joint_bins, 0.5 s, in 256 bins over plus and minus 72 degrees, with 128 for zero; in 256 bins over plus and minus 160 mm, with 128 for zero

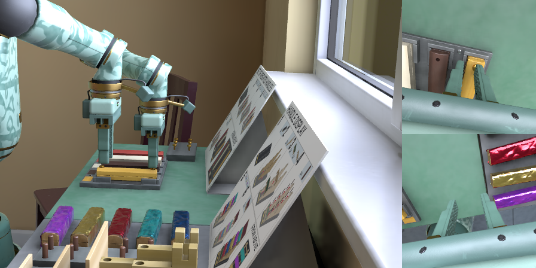R joints 103 78 -117 133 100 -87 96, 337 -328 127, 0 0 -100, -23 -97 0, 39. L joints 72 -14 -84 56 93 -102 88, 465 -127 59, 1 -2 -100, -23 -97 1, 19. Torso joints 296. Camera 234 -1672 460, 21 95 -21, 98 -21 4

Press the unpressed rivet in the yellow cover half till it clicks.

128 128 128 129 128 128 129 90 130 129 129 132 131 124 132 43 128
